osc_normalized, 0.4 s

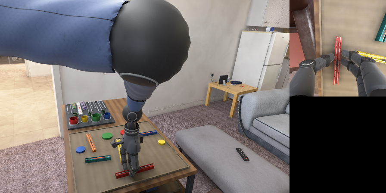R 511 -570 36, -1 0 -100, 60 80 -1, 19, tips 0 -21 177, 15 20 178, -15 19 179. Base. Camera -41 -923 616, 82 45 -35, 49 -87 5

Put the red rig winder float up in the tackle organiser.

[0.000, 0.002, -0.013, 0.001, -0.008, 0.000, 1.00, 0.000, 0.019, -0.005, 0.000, -0.012, -0.001, 0.000, -0.020, -0.005, 0.000, 0.000, 0.000]
